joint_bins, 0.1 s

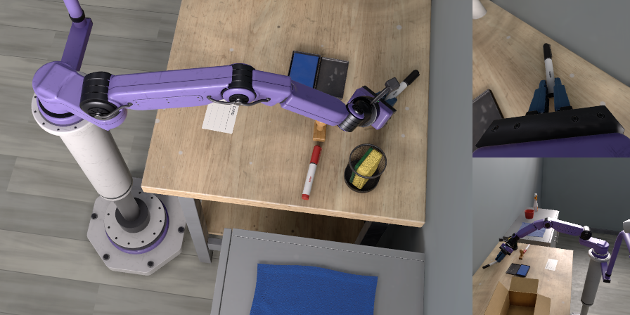R joints 20 -26 74 52 69 37 82, 743 143 901, 46 61 -64, 80 -60 0, 16. Camera 526 -627 2242, -8 39 -92, 99 14 -3

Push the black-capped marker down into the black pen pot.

127 130 126 126 120 132 128 0
